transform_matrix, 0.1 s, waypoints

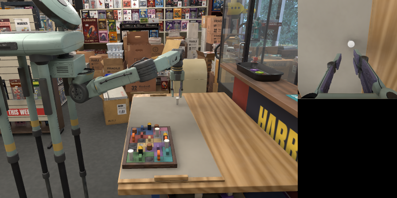R 741 216 95, -1 -1 -100, 100 -1 -1, 34. Base. Camera 565 -1132 550, 0 94 -34, 100 -1 -2
matrix: 0.009 1.000 -0.010 0.741 1.000 -0.009 -0.007 0.216 -0.007 -0.010 -1.000 0.095; gripper: 0.034
base: 0.000 0.000 0.000

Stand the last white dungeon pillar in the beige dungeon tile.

matrix: 0.011 1.000 0.004 0.753 1.000 -0.011 0.003 0.247 0.003 0.004 -1.000 0.086
base: 0.000 0.000 -0.001
